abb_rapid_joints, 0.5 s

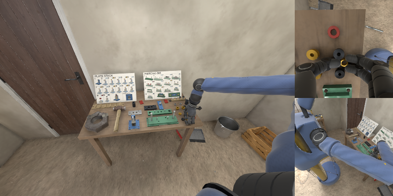R joints 103 70 -121 115 -71 -3 -35, 597 -498 803, -1 1 -100, -98 21 1, 11, tips 0 -19 158, 15 13 160, -15 14 161. Torso joints 670. Base. Head -14 38. Camera 138 -29 1499, 76 -19 -62, -24 -97 0
MoveAbsJ [103.0,70.3,-121.3,114.9,-71.0,-3.3,-35.3], vmax, fine, tool0;
g_MoveTo 10.6;
Set_thumb [0.0,-19.3,158.1];
Set_index [15.2,13.4,159.8];
Set_middle [-15.2,14.2,160.5];
Set_torso [670.5];
Set_base [0.0,0.0,0.0];
Set_head [-13.9,38.0];

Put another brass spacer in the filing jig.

MoveAbsJ [110.8,71.9,-118.1,117.9,-79.8,2.3,-33.4], vmax, fine, tool0;
g_MoveTo 0.0;
Set_thumb [0.0,-15.9,157.3];
Set_index [15.2,9.3,157.8];
Set_middle [-15.2,9.3,158.4];
Set_torso [671.3];
